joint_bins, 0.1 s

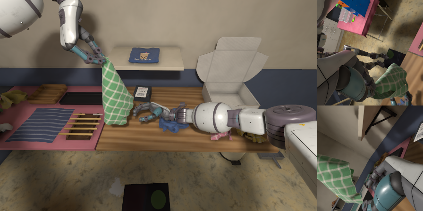R joints 84 27 -107 70 25 53 137, 673 100 958, -59 80 10, 80 59 0, 40, tips 21 28 154, 30 88 155, 6 88 155. L joints 108 48 -70 93 120 -113 -153, 653 211 1279, 22 -51 -83, 88 -26 39, 0, tips 20 -49 153, 30 -60 154, 6 -63 154. Torso joints 524. Base. Head 0 43. Camera 165 -1 1503, 73 0 -68, 0 -100 0

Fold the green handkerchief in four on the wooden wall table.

129 124 126 125 125 133 131 77 127 127 129 128 128 129 128 128 129 128 128 128 128 128 128 128 0 128 128 128 128 128 128 128 128 128 128 128 128 128 128 128
